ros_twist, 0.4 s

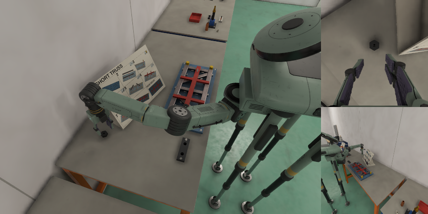R 827 227 104, 0 0 -100, -51 -86 0, 53. Base. Camera 416 707 919, 16 -63 -76, -97 -24 0

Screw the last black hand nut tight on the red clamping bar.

twist: {linear: {x: 0.060, y: -0.036, z: -0.110}, angular: {x: 0.00, y: 0.00, z: 0.00}}
gripper: {position: 0.053}
cmd_vel: {linear: {x: 0.000, y: 0.000}, angular: {z: 0.000}}
